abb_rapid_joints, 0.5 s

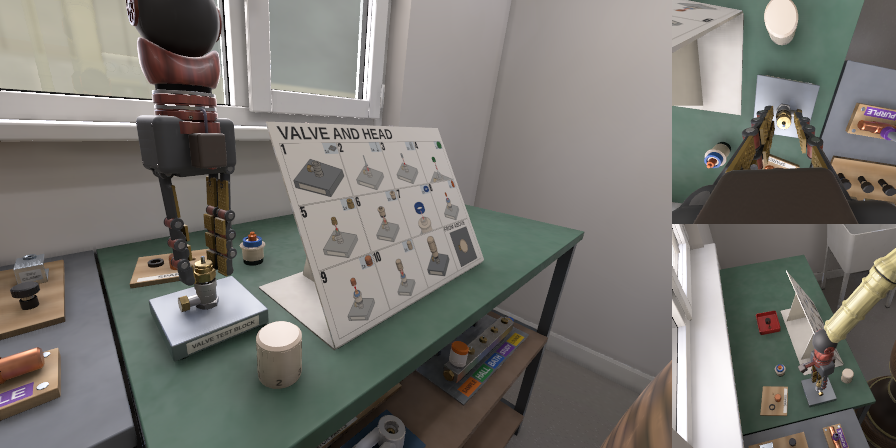R joints 21 22 35 89 0 33 169, 552 -201 868, 0 0 -100, 18 98 0, 33. Torso joints 249. Base. Camera 241 48 1046, 42 -85 -31, -89 -45 4
MoveAbsJ [21.2,22.3,35.3,89.4,0.0,33.0,169.2], vmax, fine, tool0;
g_MoveTo 32.8;
Set_torso [249.4];
Set_base [0.0,0.0,0.0];

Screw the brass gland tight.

MoveAbsJ [21.2,22.2,35.2,89.3,0.3,33.3,125.2], vmax, fine, tool0;
Set_base [0.0,-0.1,0.0];
